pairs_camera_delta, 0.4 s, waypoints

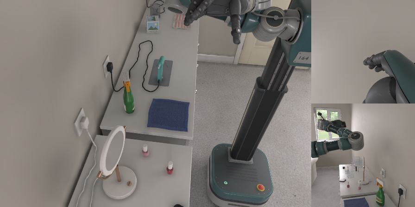R 136 -173 561, -29 88 -39, -89 -39 -22, 96, tips 15 -12 123, 21 106 124, 4 106 125, -13 107 122, -28 104 102. Camera 932, 0 -70 -71

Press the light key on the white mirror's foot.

position x=+0 y=+0 z=+0 grip=-12 thumb thumb_x=+48 thumb_y=+42 thumb_z=-6 index index_x=+2 index_y=+17 index_z=-9 middle middle_x=+0 middle_y=+16 middle_z=-3 ring ring_x=-1 ring_y=+9 ring_z=-3 little little_x=-2 little_y=+2 little_z=-1
